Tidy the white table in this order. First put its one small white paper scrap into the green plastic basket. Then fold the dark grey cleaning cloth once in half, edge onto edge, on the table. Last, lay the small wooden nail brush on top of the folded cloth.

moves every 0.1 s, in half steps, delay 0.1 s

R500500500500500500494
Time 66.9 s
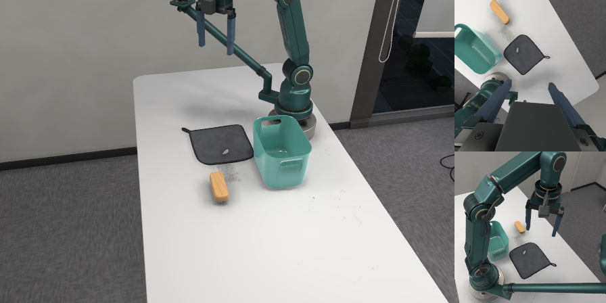C538 R491625516500600500417500555080

R502510494
R505528484500502500488
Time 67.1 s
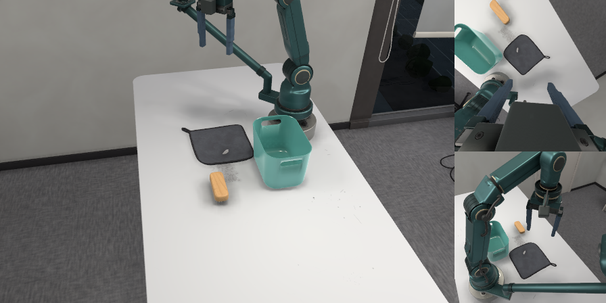C538 R491625516500600500417500555074

R510554469500506500500
R515582453500508500488
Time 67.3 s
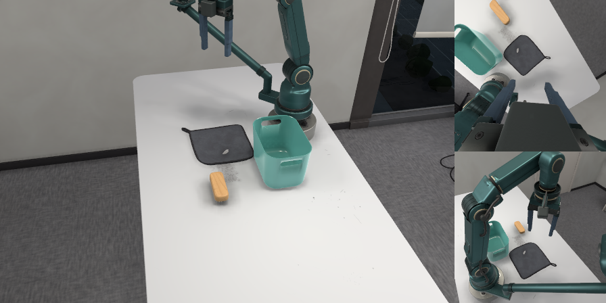C538 R491627515500600500417500556064

R519602443500510500500
R520614437500510500488
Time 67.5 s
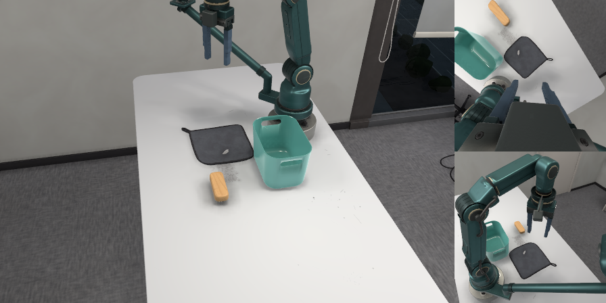C538 R492631513500600500418500557052

R520620437500512500500
R521624439500512500488
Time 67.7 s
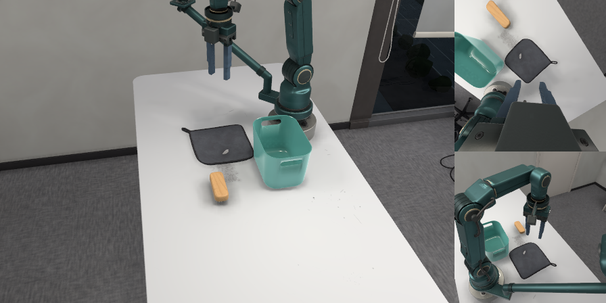C538 R493640508500600500419500559040

R519626443498512500500
R517628449498512500500
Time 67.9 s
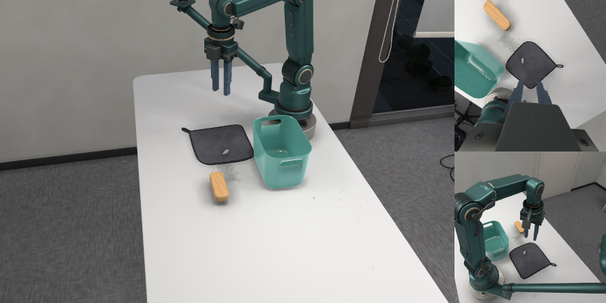C538 R495652502500600501422499562028

R516632457498512500500
R512634465498512500500
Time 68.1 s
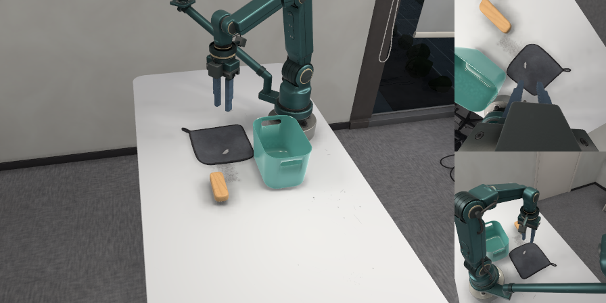C538 R496661498500600500424500565028

R511630475498510500500
R507622484498508500500
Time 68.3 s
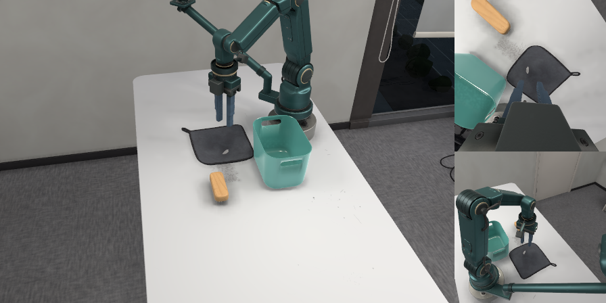C538 R497672495500600500426500567028

R503602490
R502580494
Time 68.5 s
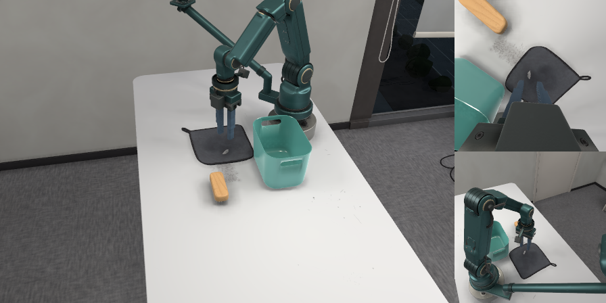C538 R498681494500600500427500569028

R500552498
hold
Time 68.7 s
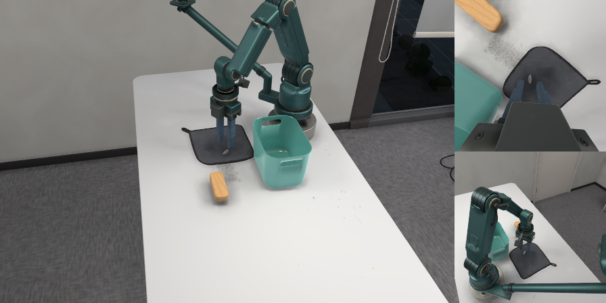C538 R498688493500600500428500569028

R500512500
hold
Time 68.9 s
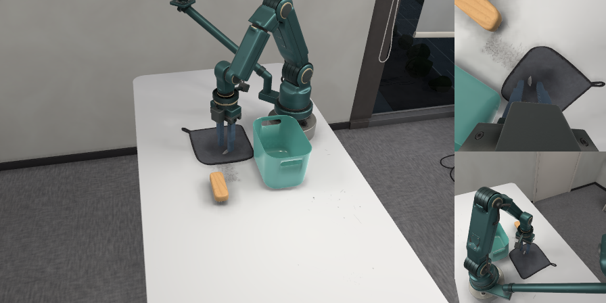C538 R498690493500600500428500569028

hold
hold
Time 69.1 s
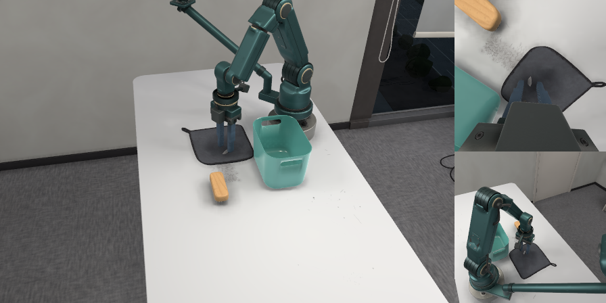C538 R498690493500600500428500569028

R500500500500500500492
R500504500500498500500
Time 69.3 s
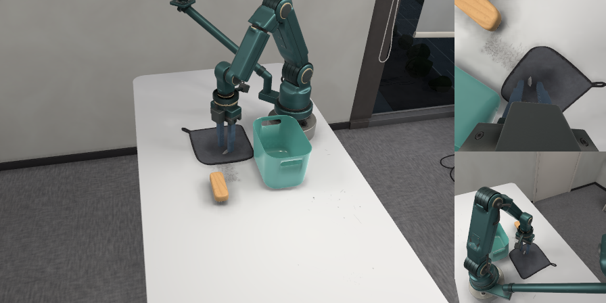C538 R498690493500600500428500569025

R500508500500494500500
R502514500500492500500
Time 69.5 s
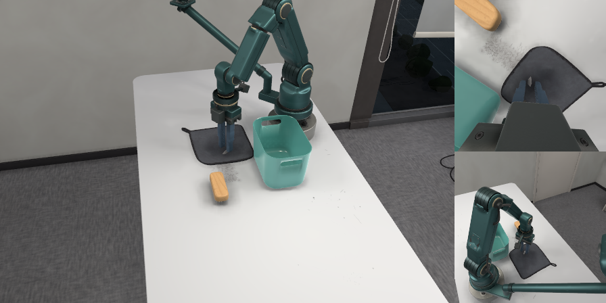C538 R498690493500600500428500569020

R502514500500492500500
R502512500
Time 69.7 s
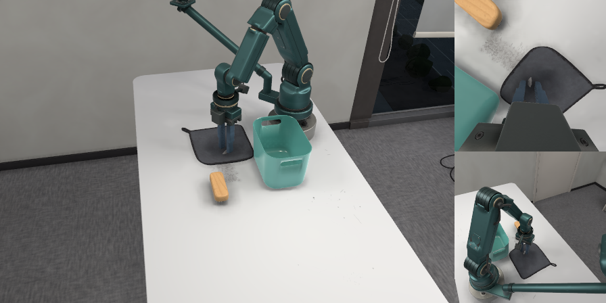C538 R498691493500600500427500568020

R500510498
R500510500
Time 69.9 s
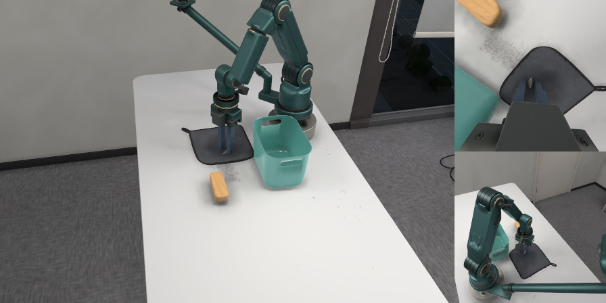C538 R498692493500600500425500566020

R500508500
R500508500
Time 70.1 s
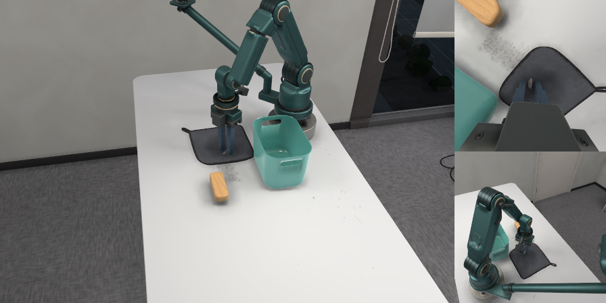C538 R498693493500600500425500566020

R500508500
R500508500
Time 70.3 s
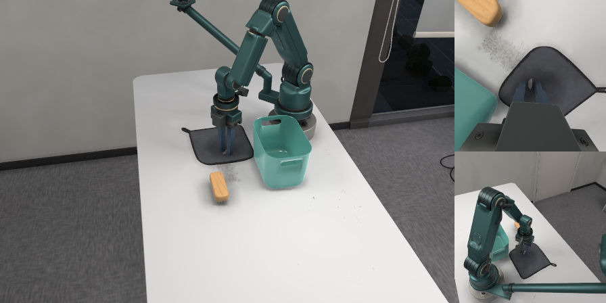C538 R498694493500600500425500566020

R500500500
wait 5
R500500500500500500490
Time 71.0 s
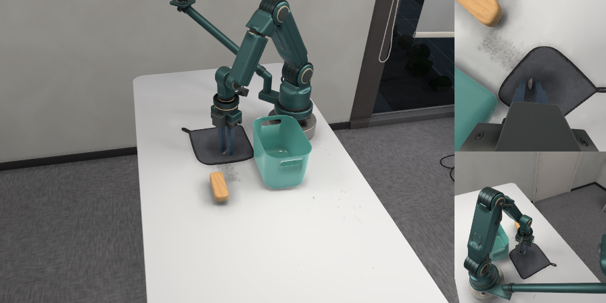C538 R498693493500600500425500566020

hold
R500500500500500500497
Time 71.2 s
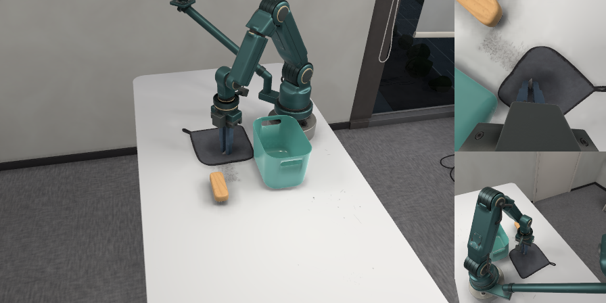C538 R498693493500600500425500566009

hold
hold
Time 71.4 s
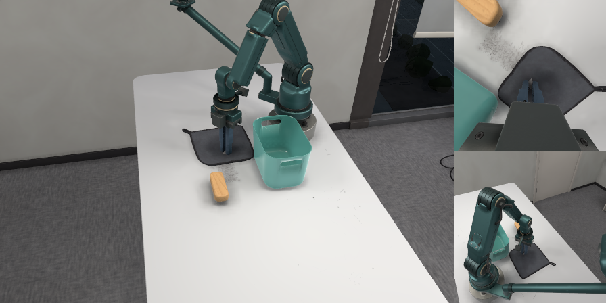C538 R498693493500600500425500566008

hold
R502480498500498500500
R506456498500496500500
R510420493500490500500
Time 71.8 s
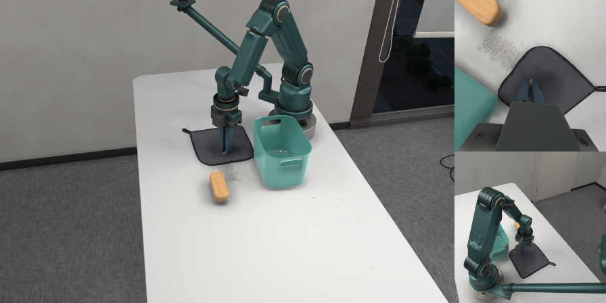C538 R498693493500600500425500566008

R516394491500484500500
R525376487500478500500
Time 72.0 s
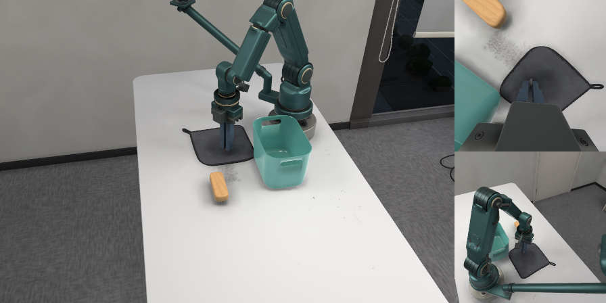C538 R499688493500600500424500565008

R537372482502474500500
R557378475502472500500
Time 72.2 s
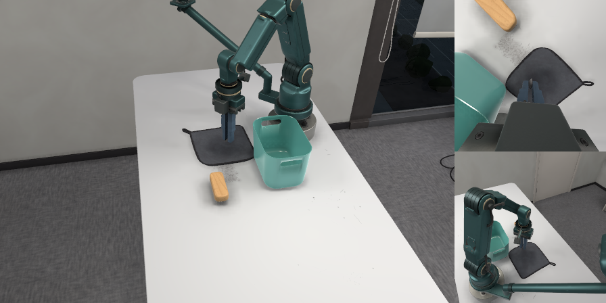C538 R499682492500600500422500562008

R576388466502472498500
R594400459500474498500
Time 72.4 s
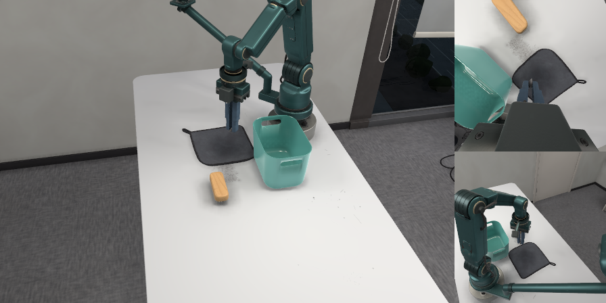C538 R502672491499600500417500556008

R603414452500474498500
R611432450500474498500
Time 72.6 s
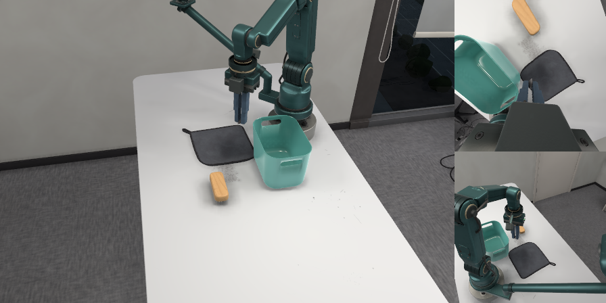C538 R508663488499600500414499550008

R611458448500472498500
R592512459500472498500
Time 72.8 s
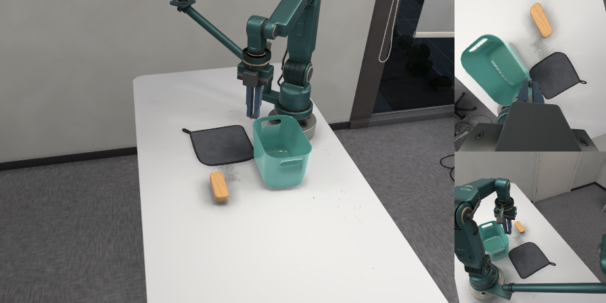C538 R518655483499600500410499543008

R566568470500474498500
R539612484500476498500
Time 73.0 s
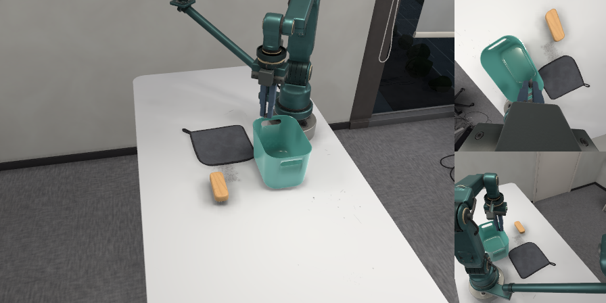C538 R524653480499600500407499538008

R520634493500480498500
R510636497
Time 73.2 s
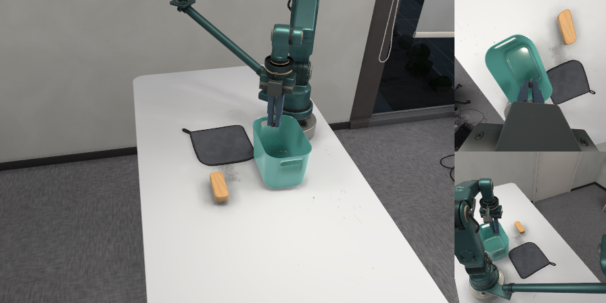C538 R529661477500600501405499530008

R504628500498492500500
R502604502498496500500
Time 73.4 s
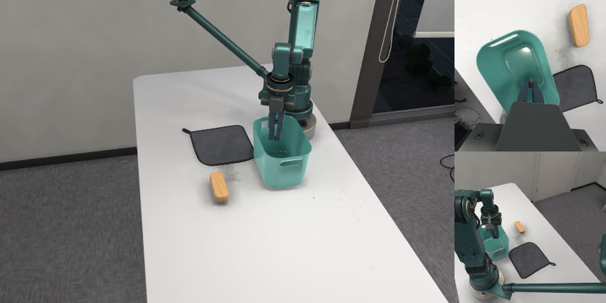C538 R530672477500600501403500525008

R500580502498498500512
R500550502
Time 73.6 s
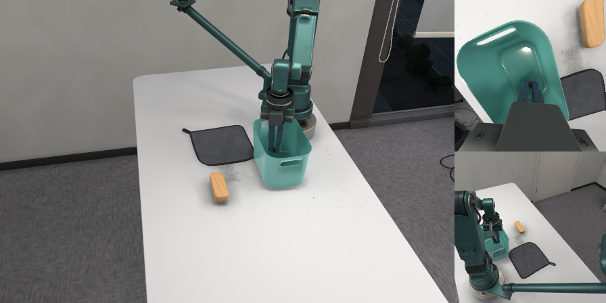C538 R530681477500600501403500524008

R500526500
hold
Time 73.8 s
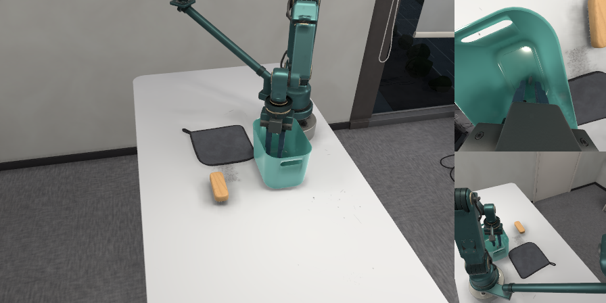C538 R530686477500600500403500523020

hold
hold
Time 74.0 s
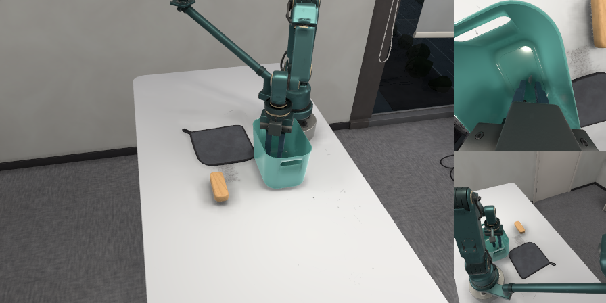C538 R530687477500600500403500523020

hold
R500476500
R500450500
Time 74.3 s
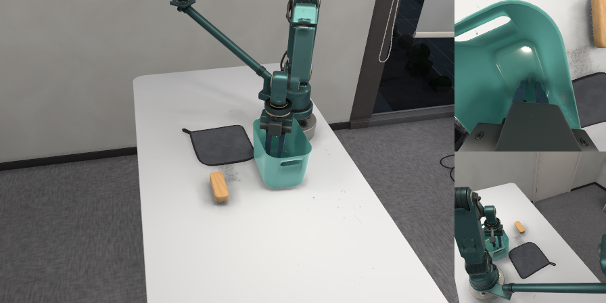C538 R530687477500600500403500523020

R500412500
R496384500500498500500
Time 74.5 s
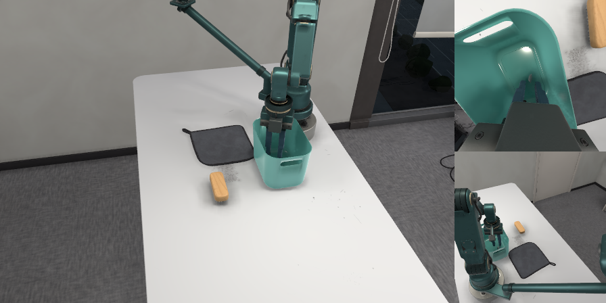C538 R530683477500600500403500523020

R482366507500492500500
R461368516500484500503
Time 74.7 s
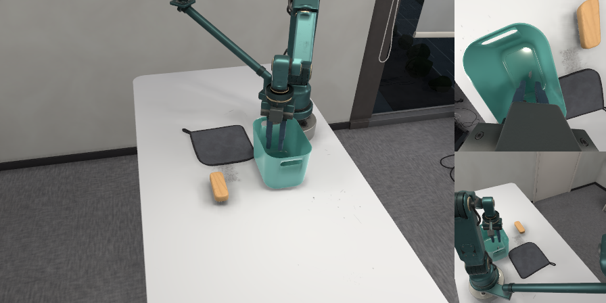C538 R530677477500600500403500523020

R428398530502476500500
R396436542502472500506
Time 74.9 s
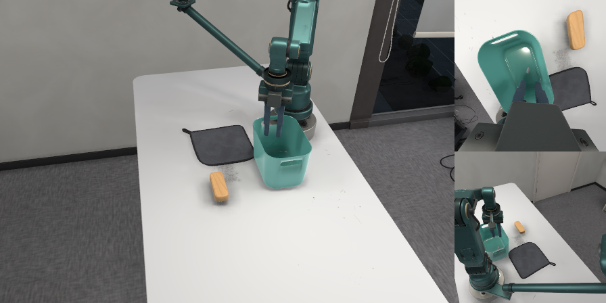C538 R528666477500600499402500520020

R375478549502470500500
R363510554500470500503
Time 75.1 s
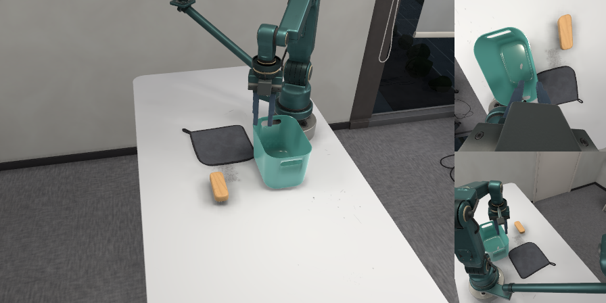C538 R519659481500600500401500512026

R361534554500470502500
R363550554500470502504
